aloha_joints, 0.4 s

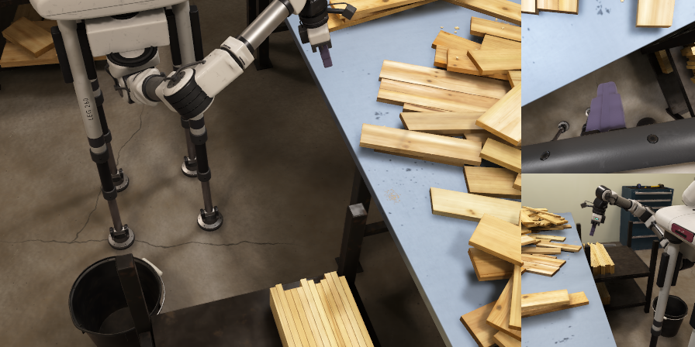R joints -13 118 -64 93 -73 101 37, 431 464 949, 13 27 -96, 97 -22 7, 0. Torso joints 352. Camera 1623 -8 1973, -64 16 -75, 25 97 -1
[-0.235, 2.054, -1.115, 1.621, -1.272, 1.764, 0.650, 0.00, 0.352]

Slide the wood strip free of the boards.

[-0.427, 2.000, -1.263, 1.441, -1.466, 1.663, 0.753, 0.00, 0.351]
